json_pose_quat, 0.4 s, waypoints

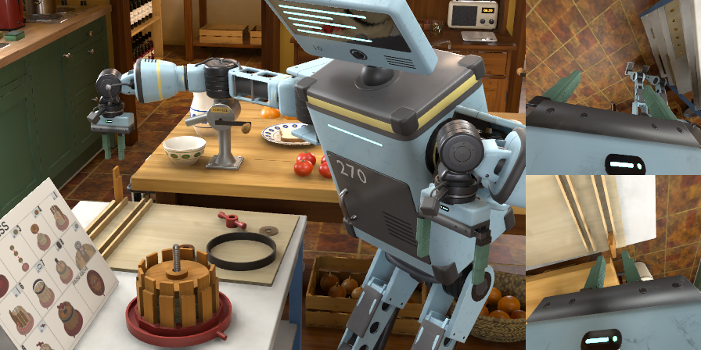R 354 -769 169, 1 0 -100, 67 -74 1, 30. L 306 411 310, -1 0 -100, 0 -100 0, 110. Base. Camera 1270 1205 944, -55 -75 -37, -81 59 0
{"right": {"position": [0.354, -0.769, 0.169], "rotation": [0.002, 0.932, 0.361, 0.003], "gripper": 0.030}, "left": {"position": [0.306, 0.411, 0.310], "rotation": [0.000, 1.000, 0.000, -0.003], "gripper": 0.110}, "base": [0.000, 0.000, 0.000]}

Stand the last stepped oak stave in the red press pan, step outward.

{"right": {"position": [0.352, -0.769, 0.121]}}
